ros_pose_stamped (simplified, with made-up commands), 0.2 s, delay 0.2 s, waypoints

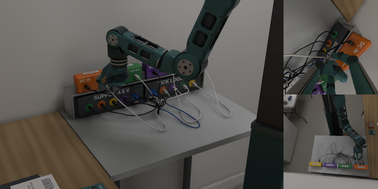R 531 45 960, 60 -23 -77, 72 -27 64, 20, tips 0 29 105, 12 7 152, -10 6 151. Base. Camera -411 1004 1563, 57 -70 -43, -77 -63 0
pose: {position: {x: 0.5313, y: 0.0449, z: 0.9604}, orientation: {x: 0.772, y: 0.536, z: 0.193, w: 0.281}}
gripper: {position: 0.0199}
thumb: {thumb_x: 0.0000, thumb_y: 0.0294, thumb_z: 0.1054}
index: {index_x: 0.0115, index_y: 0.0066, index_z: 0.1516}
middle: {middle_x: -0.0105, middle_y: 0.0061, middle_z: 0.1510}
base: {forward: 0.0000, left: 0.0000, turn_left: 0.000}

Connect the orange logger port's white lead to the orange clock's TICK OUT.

pose: {position: {x: 0.5455, y: 0.0394, z: 0.9597}, orientation: {x: 0.777, y: 0.534, z: 0.188, w: 0.275}}
gripper: {position: 0.0049}
thumb: {thumb_x: 0.0000, thumb_y: 0.0299, thumb_z: 0.1063}
index: {index_x: -0.0079, index_y: -0.0050, index_z: 0.1382}
middle: {middle_x: 0.0078, middle_y: -0.0046, middle_z: 0.1384}
base: {forward: 0.0002, left: 0.0000, turn_left: -0.001}
